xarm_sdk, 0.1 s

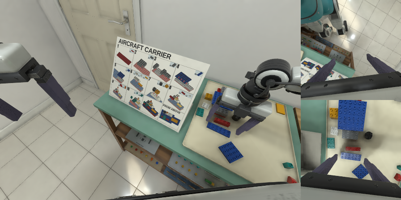R 357 -330 52, 0 0 -100, -60 -80 0, 108. L 340 250 244, 0 0 -100, 0 100 0, 128. Base. Camera 147 -7 498, 64 -6 -77, -9 -100 0
right.set_servo_cartesian([356.6, -330.0, 52.1, 180.0, 0.0, -37.0])
right.set_gripper_position(716)
left.set_servo_cartesian([339.8, 250.3, 243.7, -180.0, 0.0, -179.9])
left.set_gripper_position(850)
base.move(0.0, 0.0, 0.0)

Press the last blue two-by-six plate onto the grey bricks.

right.set_servo_cartesian([356.9, -330.1, 51.7, 180.0, 0.1, -37.0])
left.set_servo_cartesian([339.7, 250.3, 243.6, -180.0, 0.0, -179.9])
